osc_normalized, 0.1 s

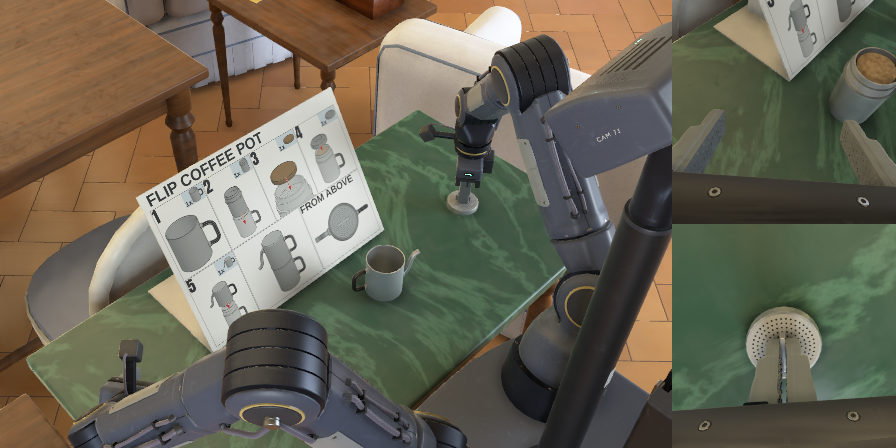R 442 -386 25, 0 0 -100, 60 -80 1, 3. L 421 330 138, 47 -63 -62, -80 -59 0, 94. Camera -210 614 1121, 50 -49 -71, -70 -72 1

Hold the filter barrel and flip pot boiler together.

[-0.003, 0.001, 0.033, 0.000, 0.000, 0.000, 1.00, -0.020, -0.024, -0.012, -0.039, -0.018, 0.000, -0.70]
